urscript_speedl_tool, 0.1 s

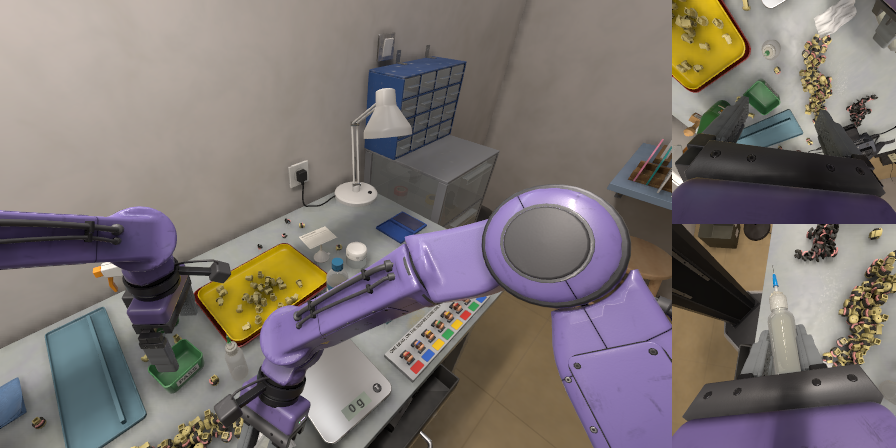R -119 572 160, -29 83 -48, -86 0 51, 34. L -262 464 308, -5 100 0, 7 0 -100, 94. Base. Camera 670, 0 60 80, 100 0 0

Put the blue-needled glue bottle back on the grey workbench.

speedl(in_tool([-0.005, 0.001, -0.001, 0.00, 0.00, 0.00]), a=5) # right
rq_move(165) # right
speedl(in_tool([0.000, -0.006, -0.003, 0.00, 0.00, 0.00]), a=5) # left
rq_move(1) # left
set_base([-0.025, 0.000, 0.22])
